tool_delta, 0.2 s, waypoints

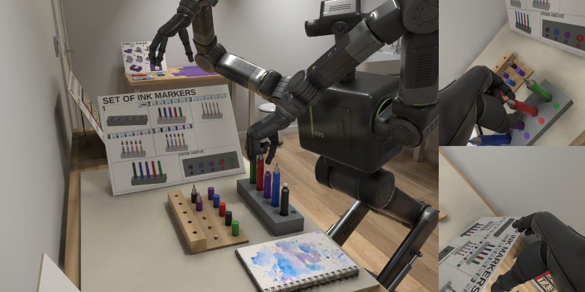R -139 164 1188, 0 100 0, -81 0 -58, 96, tips 15 -12 123, 21 106 124, 4 106 125, -13 107 122, -28 104 102. L 105 398 955, -1 100 0, 100 1 5, 12, tips 15 -28 125, 15 -66 125, 6 -44 74, -10 -40 66, -22 -39 60. Base. Camera 536, -1 35 94, 100 2 0

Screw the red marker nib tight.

R500500500500500500500 L500500500500501458501t500500500i500500500m500500500r500500499l500500499 B500500500
